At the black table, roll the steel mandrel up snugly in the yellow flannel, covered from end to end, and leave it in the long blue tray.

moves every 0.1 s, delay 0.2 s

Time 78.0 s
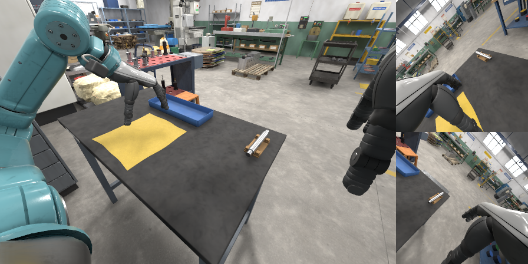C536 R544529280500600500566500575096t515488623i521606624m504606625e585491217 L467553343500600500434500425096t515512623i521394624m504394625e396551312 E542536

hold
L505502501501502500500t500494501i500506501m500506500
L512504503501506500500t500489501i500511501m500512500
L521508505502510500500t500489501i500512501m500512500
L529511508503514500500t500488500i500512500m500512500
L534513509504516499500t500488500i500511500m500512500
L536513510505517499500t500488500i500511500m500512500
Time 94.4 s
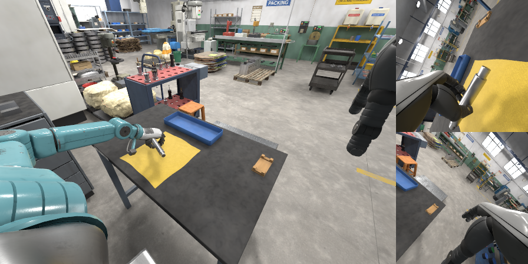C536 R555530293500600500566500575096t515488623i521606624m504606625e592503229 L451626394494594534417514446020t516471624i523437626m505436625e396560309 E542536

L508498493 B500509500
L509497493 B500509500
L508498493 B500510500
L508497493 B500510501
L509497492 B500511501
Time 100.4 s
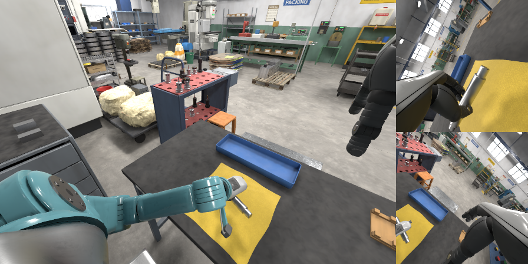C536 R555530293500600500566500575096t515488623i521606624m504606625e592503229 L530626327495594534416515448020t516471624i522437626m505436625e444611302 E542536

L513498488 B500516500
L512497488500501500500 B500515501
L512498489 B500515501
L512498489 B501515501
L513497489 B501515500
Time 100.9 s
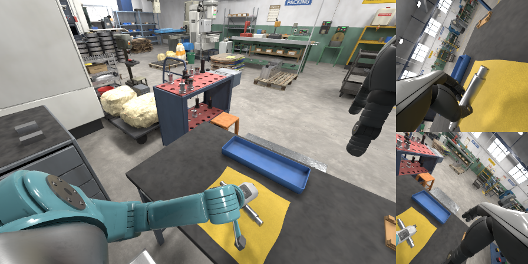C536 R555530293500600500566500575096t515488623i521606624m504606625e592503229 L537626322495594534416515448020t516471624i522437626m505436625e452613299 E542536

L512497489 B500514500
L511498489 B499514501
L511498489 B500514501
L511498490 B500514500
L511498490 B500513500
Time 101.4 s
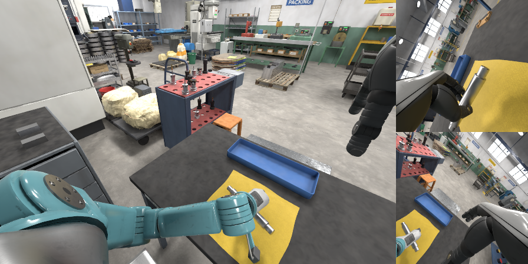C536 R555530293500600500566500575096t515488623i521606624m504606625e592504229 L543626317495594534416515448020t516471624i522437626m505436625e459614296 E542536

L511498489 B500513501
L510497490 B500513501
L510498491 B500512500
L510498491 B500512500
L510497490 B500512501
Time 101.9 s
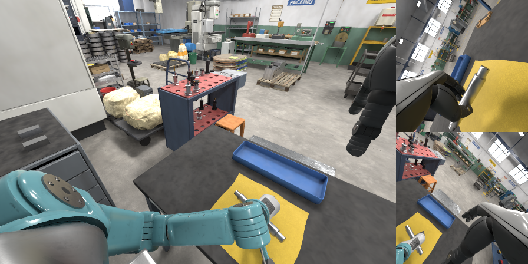C536 R555530293500600500566500575096t515488623i521606624m504606625e592503229 L548626312495594534416514448020t516471624i522437626m505436625e465615293 E542536

L509498491 B500511501
L509498492e509499499 B500511500
L509498492 B500511500
L508497492 B500510501
L507497492 B500510501
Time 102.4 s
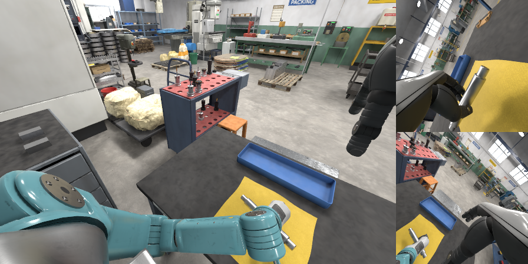C536 R555530293500600500566500575096t515488623i521606624m504606625e592503229 L553626308495594535416515448020t516471624i522437626m505436625e470615292 E542536

L508498492 B500510500
L508498493 B500509500
L507498493 B500509500
L506498493 B500508501
L506498493 B500508501
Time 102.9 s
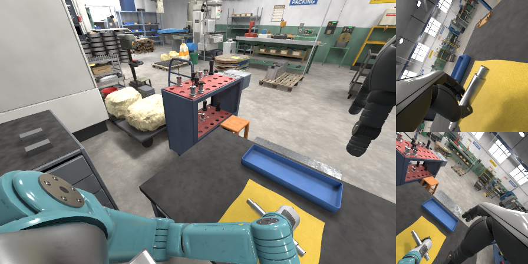C536 R555530293500600500566500575096t515488623i521606624m504606625e592504229 L557626304495594534416515448020t516471624i522437626m505436625e474615289 E542536

L506498494 B500508500
L506498495500501500500 B500507500
L506498495 B500506500
L506497494 B500506500
L505497495 B500506500
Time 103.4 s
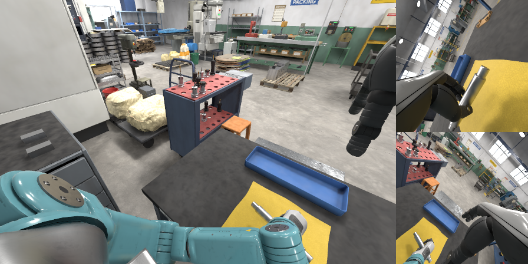C536 R555530293500600500566500575096t515488623i521606624m504606625e592504229 L560626301495594534415514449020t516471624i522437626m505436625e477614288 E542536

L504498496 B500506501
L504498496 B500505501
L504497496 B500505500
L503497496 B500504500
L502498497 B500504500
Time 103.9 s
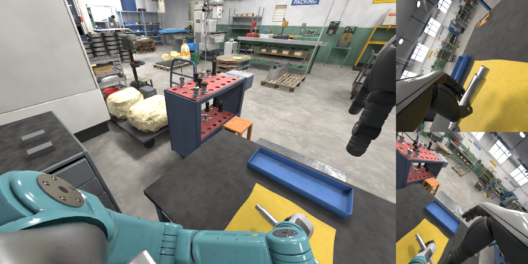C536 R555530293500600500566500575096t515488623i521606624m504606625e592504229 L563626299495594535415515449020t516471624i522437626m505436625e480614286 E542536

L502498498 B500503500
L503498498 B500503500
L503498497
B500502500
hold
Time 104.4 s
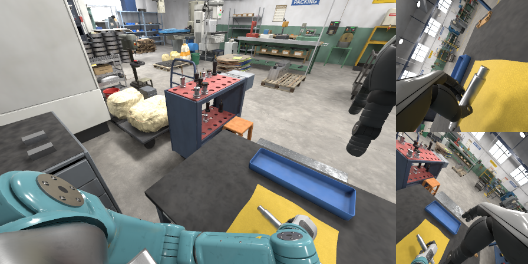C536 R555530293500600500566500575096t515488623i521606624m504606625e592504229 L564626298495594535415515449020t516471624i522437626m505436625e481614285 E542536

L500498499
hold
L501498498
hold
hold
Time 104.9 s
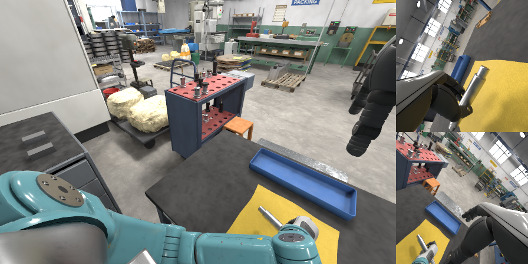C536 R555530293500600500566500575096t515488623i521606624m504606625e592504229 L564626298495594535415515449020t516471624i522437626m505436625e481614285 E542536

hold
E499500
E484505
E456514
E422525
E395533
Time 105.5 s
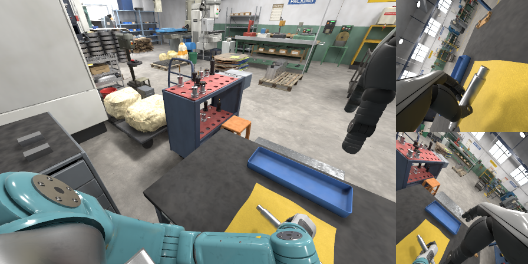C537 R551530296500600500561500579096t515488623i521606624m504606625e592503235 L560626301493594534419515444020t516471624i522437626m505436625e478613284 E538537

E382537
E388535
E412528
E447517
hold
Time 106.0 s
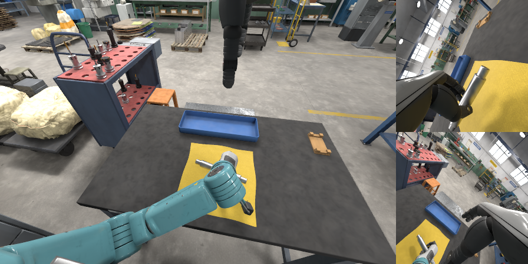C548 R506526313500600500509500600096t515488623i521606624m504606625e574499284 L511622323476594525461515409020t516471624i522437626m505436625e451609264 E506547

hold
hold
hold
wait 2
R510506500t500503501i500497501m500497500e512499498 L501498499500499500500
R521513501t500508501i500492501m500491500e526498494 L501499499
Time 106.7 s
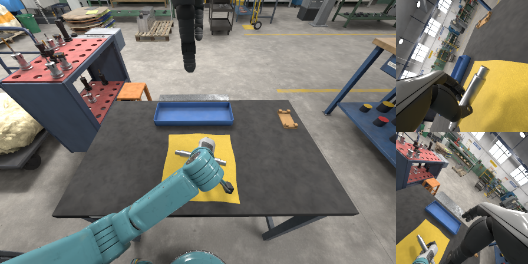C549 R499525314500600500501500600096t515488623i521606624m504606625e569498290 L503621323474594523469515406020t516471624i522437626m505436625e448609260 E501549

R534521502t500512501i500489501m500488500e539498490 L501500498499498500500
R542526503t500512500i500488500m500488500e546507491 L501501498499498501500
R546529503t500511500i500489500m500488500e548517493 L501501499499497501500
R547531503t500512500i500489500m500488500e548523492 L501502499498497500500e501498505
R547530504t500512500i500489500m500488500 L501501498498496500500e499496508
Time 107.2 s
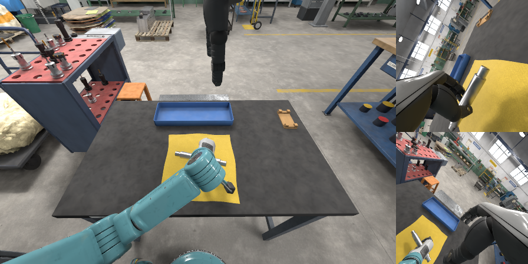C549 R513535315500600500501500600077t515501624i521592625m504593625e588501287 L503622323473594521472513405020t516471624i522437626m505436625e449609259 E501549

R547530503t500505500i500498500m500499500 L500502497498496500500
R546532503t501514499i500493499m500497499 L500503497498495501500e502497506
R544535503t500502500i500497500m500497500 L501503498497495501500
R541538504t500506500i500494500 L501503498497495500500e503496507
R538540503t500514498i500488499m500491499 L501503497498495500500
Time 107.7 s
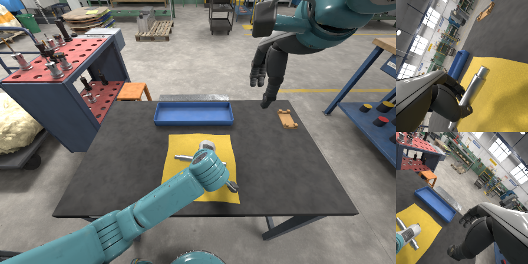C549 R538551317500600500501500600051t516516624i521581625m504583625e611516279 L503625322471594516479510403020t516471624i522437626m505436625e450607262 E501549

R534543503t500498500i500501500m500499500 L501503498498495501500e502496507
R530546502 L501503498497495501500
R526549503 L501503498497495500500e502496507
R522551502 L501503497498495500500
R519552502 L500502498498495501500e501496506
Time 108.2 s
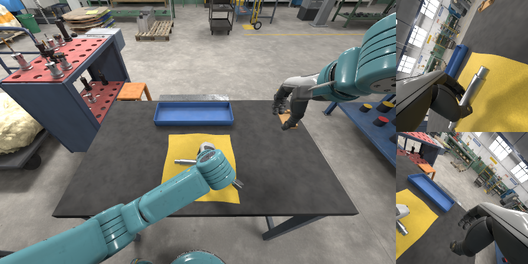C549 R556574319500600500501500600046t515517624i521578625m504578625e625531267 L503627320469595508488505401020t516471624i522437626m505436625e451605265 E501549

R516553502 L500502498498496501500
R514554502 L501502499499497500500e500496506
R513554502 L501502498499497500500e500496507
R513553502 L500500499499497500500e499496507
R512550501 L501500499498498500500e500496506
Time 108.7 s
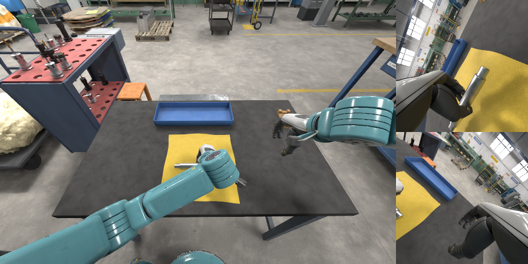C549 R565601320500600500501500600049t515515624i521579625m504579625e629543261 L503630319468595503495502400020t515471624i522437626m505436625e452604268 E501549

R510539501 L501499499499498500500e499496506
R507527501 L500499499e499497506
R504514500 Le499498504
hold
R500500500
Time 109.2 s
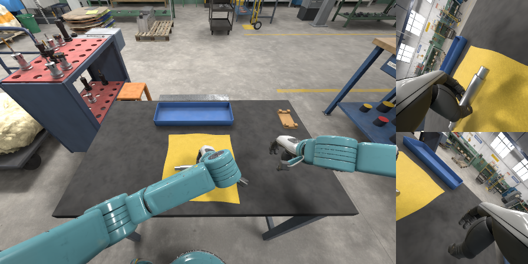C549 R570622321500600500501500600049t515515624i521580625m504579625e629549260 L503631319468595500499500400020t515471624i522437626m505436625e451602270 E501549

hold
hold
L500504500
L499510500e496499502
L498512500e494498504
L498510501500499500500e495498504
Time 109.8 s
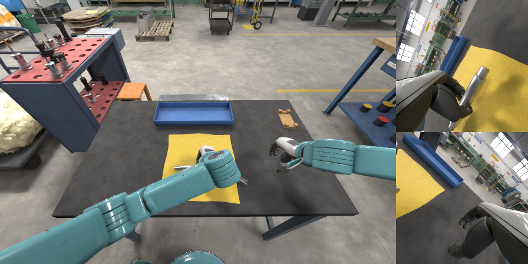C549 R570622321500600500501500600049t515515624i521580625m504579625e629549260 L503632319468595500499500400020t515471624i522437626m505436625e451602270 E501549

L499509500e497500501
L499508499e498501499
L500504499t503473490
hold
hold
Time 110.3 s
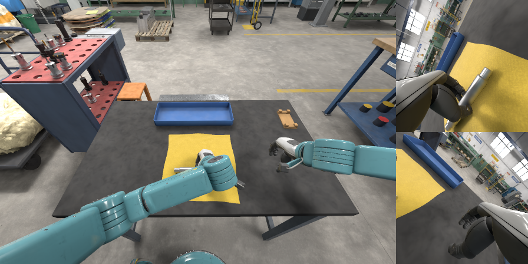C549 R570622321500600500501500600049t515515624i521580625m504579625e629549260 L502637319468595501500501400020t515471624i521437626m505436625e449602271 E501549

hold
L500498500500500500500
hold
hold
hold
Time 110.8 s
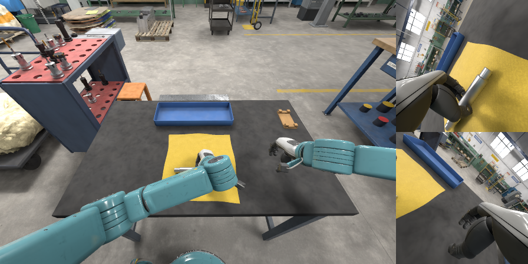C549 R570622321500600500501500600049t515515624i521580625m504579625e629549260 L502637319468595500500500400020t515471624i521437626m505435625e449602271 E501549

L500498500t504472489
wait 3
Lt504474491i498520492
L500500500t502487497i499510497m500503499
Lt499500500i501500500m500499500
Lt500501500i501499500
Lt499501499i501498500m500498500
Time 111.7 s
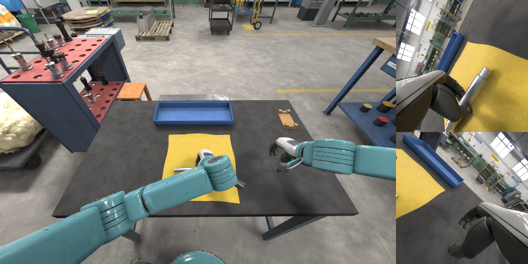C549 R570622321500600500501500600049t515515624i521580625m504579625e629549260 L502637319468595501500501400021t516472624i520436626m505436625e449602271 E501549

Lt500501500i500498500m500497500
Lt500502500i500497500m500496500
Lt500506500i500492500m500493500
Lt500507500i500494500m499495500
Lt500504500
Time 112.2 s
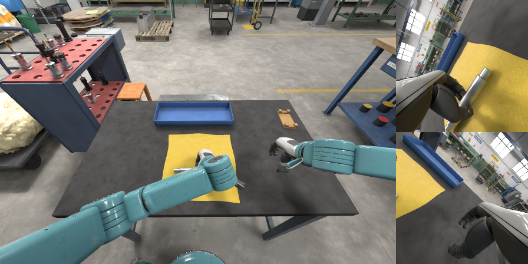C549 R570622321500600500501500600049t515515624i521580625m504579625e629549260 L502636319468595500500500400029t515476625i521433626m505431625e449602271 E501549

Lt500499500i500500499m499500500
R494501497 L500496500t500503500i500496500m500496500
R485502493 L500489499t500506500i500493500m500493500
R473504488 L495483497499500499500t500506500
R463506483 L488480494499500497500
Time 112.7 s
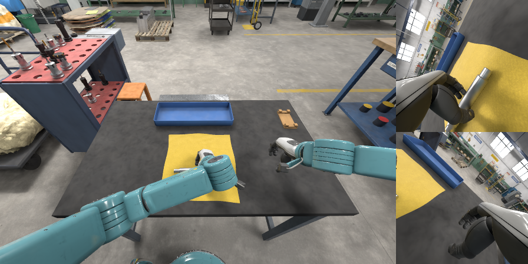C549 R568623320500600500501500600049t515515624i521580625m504579625e628550262 L502635319468595500500500400040t515481624i521426626m504426625e449602272 E501549

R456507480 L476484487500500493500
R453507478 L464493479500500489500
R453507478 L455501475499500486500
R453508478e461522534 L453504474499500485500e435508467
R456509479e459522530 L457506476499500486500e438501466
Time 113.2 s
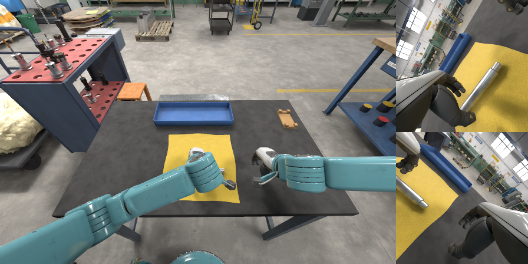C549 R548626310500600500501500600049t515515624i521580625m504579625e616560276 L491629312480598500499500400050t515485624i522421626m504420625e432606265 E501549

R461512482 L462508479500500489500
R474516488 L475512485500500493500
R488519494e483510506 L489517492
R498515499e492501504 L497515498499500499500
R500508500 L500508500
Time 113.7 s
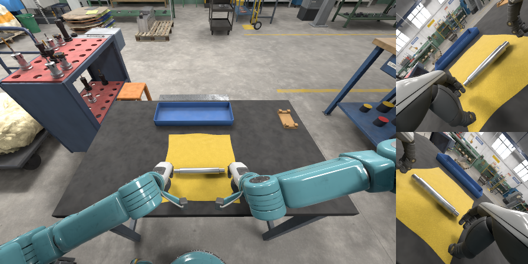C549 R529632302500600500501500600049t515515624i521580625m504579625e600569286 L474633302500600500499500400050t515485624i522421626m504420625e409605250 E501549

R500502500 L500502500
hold
hold
hold
hold
L500500501
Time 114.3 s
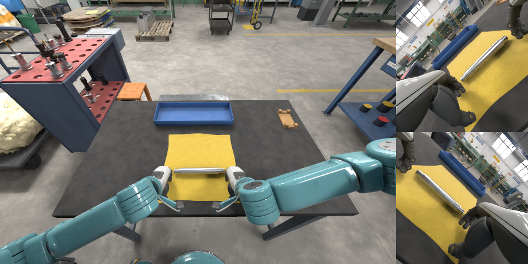C549 R529635302500600500501500600049t515515624i521580625m504579625e599569286 L474636302500600499499499400050t515485624i522421626m504420625e408605249 E501549

hold
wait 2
R500501500e496495504 L501501500501500500500
R500504499501501499500e491488511 L501501501503500500500
R500505499e488485513 L501502500
R500505500501500500500e491489510 L500503500
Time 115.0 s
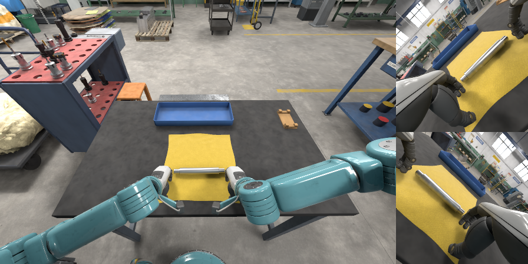C549 R529635302500600500501500600049t515515624i521580625m504579625e598567288 L474636302500600500499500400050t515485624i522421626m504420625e408605248 E501549

R500505500e495494506 L500505500
R501505500500500500500e496496504 L500505500
R500500500e500501499 L500500500
Rt500499500
hold
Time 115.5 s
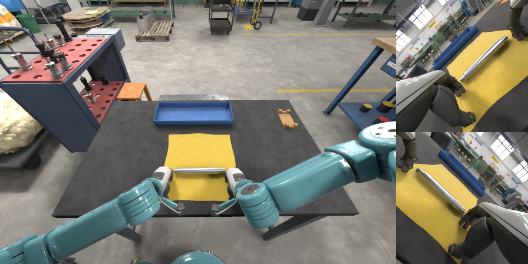C549 R529637302500600502501498600049t515515624i521580625m504579625e595563291 L474637302500600502499502400050t515486624i522421626m504420625e408605248 E501549

hold
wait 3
R501501500t499499501 L499501500501500500500
R501502500t499503500i500497500m500497500 L499502500t500496500i500503500m500503500
Rt500505500i500495500m500495500 Lt500494500i500505500m500505500
L500502500i500506500m500505500
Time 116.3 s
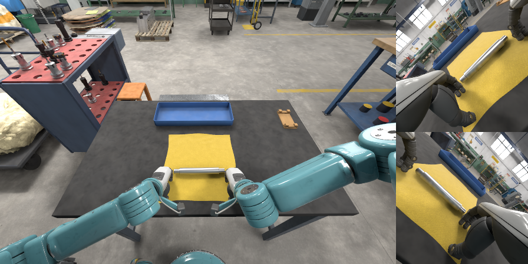C549 R529637302500600502501498600050t515514624i521579625m504579625e596564291 L474637302500600502499502400050t516486624i522421626m504420625e408605248 E501549

Rt500505500i500495500m500495500 Lt500495500i500506500m500505500
Ri500495500m500495500 Lt500496500i500506500m500505500
Rt500504500i500495500m500495500 Lt500496500i500506500m500505500
Rt500504500i500495500m500495500 Lt500496500i500506500m500505500
Rt500505500i500495500m500495500 Lt500495500i500506500m500505500
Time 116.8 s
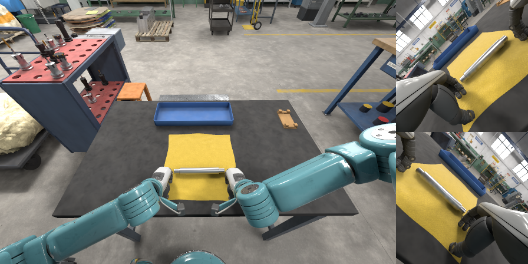C549 R529637301500600501501499600039t515518624i521572625m504571625e596564291 L474637302500600502499502400037t515481624i521429626m504428625e408605248 E501549

R500501500t500505500i500495500m500495500 Lt500495500i500506500m500505500
Rt500505500i500495500m500495500 Lt500495500i500506500m500505500
Rt500505500i500495500m500495500 Lt500495500i500507500m500505500
Rt500505500i500495500m500495500 Lt500495500i500507500m500505500
Rt500506500i500495500m500495500 Lt500495500i500507500m500505500
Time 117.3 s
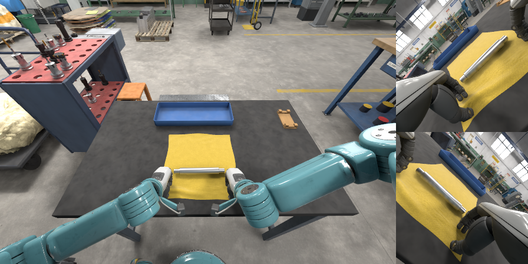C549 R529637301500600501501499600027t515523625i521565625m504564625e596564291 L474637302500600502499502400024t515475625i521438626m504436625e408605248 E501549

Rt500506500i500495500m500495500 Lt500494500i500507500m500505500
Rt500506500i500495500m500495500 Lt500494500i500507499m500506500
Rt500506500i500495500m500495500 Lt500494500i500508498m500506500
R500502501t500506500i500494500m500495500 Lt500494500m500506500
Rt500506500i500494500m500495500 Lt500494500m500506500
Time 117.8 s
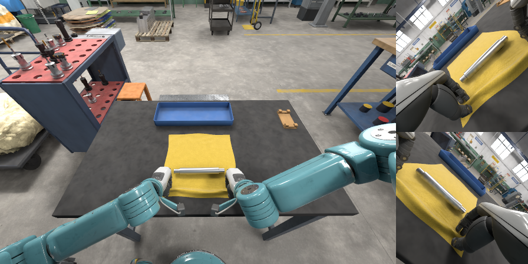C549 R529637301500600501501499600012t515530625i521557626m504557625e596564291 L474637302500600502499502400007t515468625i522449626m504443626e408605248 E501549

Rt500506500i500494500m500495500 Lt500494500m500506500
R501502501t500507500i500494499m500495500 L500503500t500493499m500506499
Rt500507500i500495499m500495500
Rt500507500 Lt501486496i498507498m500504498
Rt500508499i500498499m500499499 L499502500t502476491i497514494m500506496
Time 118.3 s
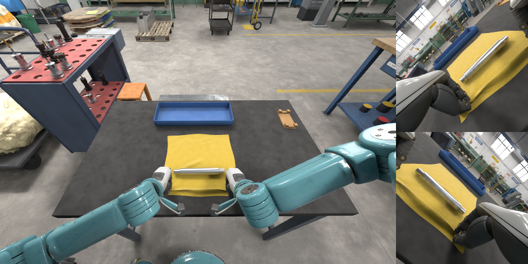C549 R529637301500600501501499600000t516536625i521550626m504549626e596564291 L474637302500600503499503400000t515463625i522451625m504452625e408605248 E501549

R501502501t501516494i499491496m500496497 Lt503468485i497520490m501509494
Rt502527489i498484493m501492496 Li496520490m501509495
Rt503534484i497479490m501490495 L500502501i494518491
hold
L500503500i496520490
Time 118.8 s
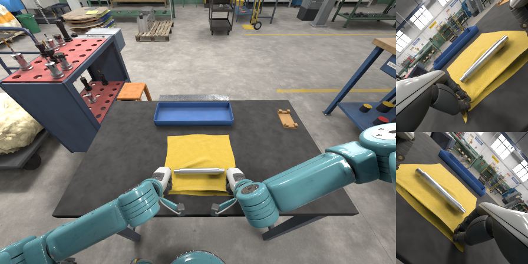C549 R529637301500600501501499600000t515537626i521549625m505546625e596564291 L474637302500600503499503400000t515461625i522451625m503454624e408605248 E501549

hold
L499502500
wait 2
R501494502 L500494502499500500500
R501486505498500500500 L499486504497500500500
R501480511496500500500 L499480510495500500500
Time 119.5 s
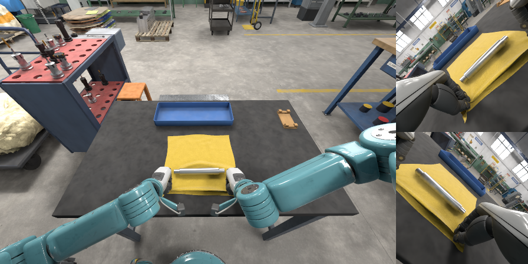C549 R529637302500600501501499600000t515538626i521549625m504545624e596563291 L474637302500600502499502400000t515461625i522451625m504454624e408605248 E501549

R501480515493500500500 L499479515493500501500
R501483516493500500500 L499482517492501501500
R501487515494500500500 L500486515493501500500
R501492509 L499493508496500500500
hold
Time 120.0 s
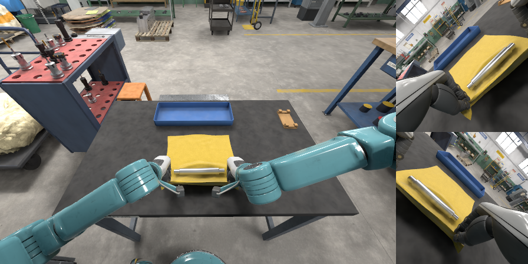C549 R529628307500600492501508600000t515538626i521549625m504545624e599554292 L474628308500600492498492400000t515461625i522451625m504454625e412603258 E501549

L499500500
hold
R500501500499500500500
hold
hold
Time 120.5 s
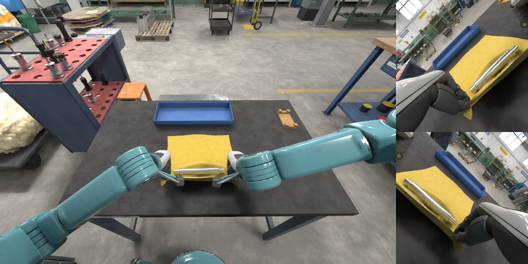C549 R529627309500600490501510600000t515538626i521549625m504545624e599553292 L474627309500599489498489401000t515461625i522451625m504454625e413603259 E501549

hold
R501500507497500500500 L500500507497500500500
R501500515493500500500 L500500514492500500500
R502499523488500500500 L500500522488500501500
R501500528484500500500 L500500527485500501500
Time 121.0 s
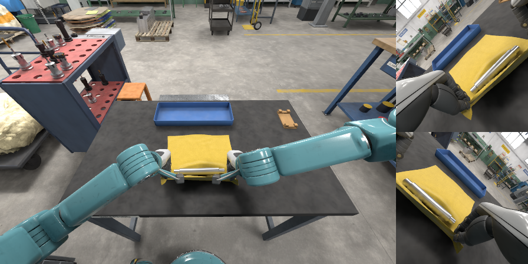C549 R529627311500599485501515599000t515538626i521549625m504545624e599552292 L474627312500599485499484401000t515461625i522451625m504454625e414603262 E501549

R501503530483500501500 L500504528484500500500
R501509528484500501500 L500509527484500500500
R501516525486500501500 L500516524485500500500
R500520522487500500500 L500520521487500500500
R500519517490500500500 L500519517490500500500
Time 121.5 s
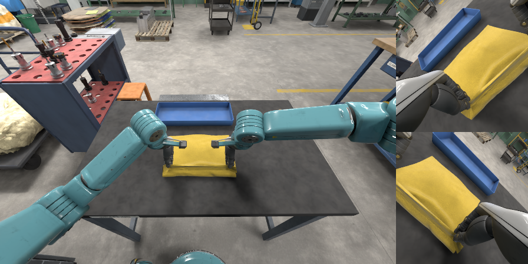C549 R530630324499591459501541591000t515538626i521549625m504545624e594551295 L474630324500591458499458409000t515461625i522451625m504453625e423598274 E501549

R500515513492500501500 L500515513493500500500
R501509507 L499509507496500501500
hold
hold
hold
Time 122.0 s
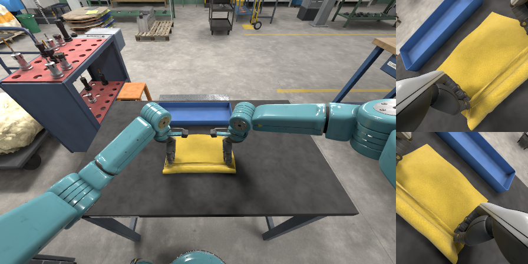C549 R530636329499585448501552585000t515538625i521549625m504545624e588555297 L474636329499585447499447415000t515461625i522451625m504453625e428595279 E501549

hold
L500500500
Rt503529487i498483492m501495497 Lt503474488i497516492m501506496
Rt502514494i499497498m501505499 Lt502488495i498503498m500497499
Rt501498498i500505499m500514501 Lt501504499i499494499m500489500
Rt501492499i500513501m500511500 Lt500509500i500487501m500489500
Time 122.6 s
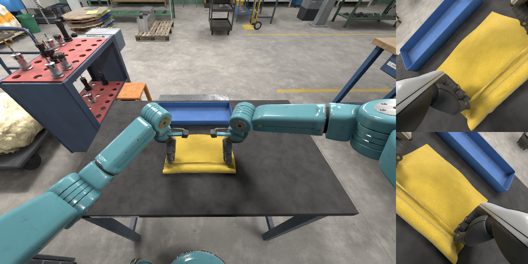C549 R530636329499586448501552586000t515539625i521550625m504546624e588555297 L474636329499585448500448415000t515460624i522450625m504452625e428595279 E501549

Rt501490500i500516501m500515501 Lt501510500i500485500m500486500
Ri500511500m500508501 Lt500508501i500490500m500492501
Rt500497500i500503499m500505501 L500500500500500499500t500503501i500497500m500496501
hold
R500497503501500499500 L500497503501500500500t500499500
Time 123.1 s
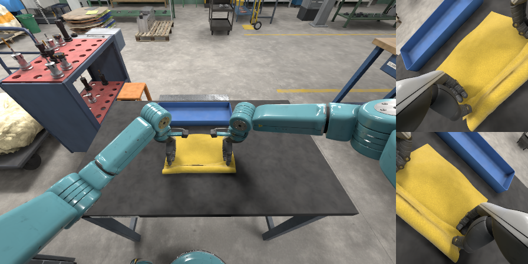C549 R530636329499586448501552586018t516531624i521563625m504563625e588555297 L474636329499585448499448415018t515470624i521437625m504438625e428595279 E501549

R500491508503500499500i500499500 L501491507503500500500
R499487511505500499500 L501486510506500500500
R499486511507500500500 L500485511508500499500i500501500
R500486510510499500500 L500485510510500499500
R502484511513500500500t500499501i500502501m500502500 L501484509513500500500
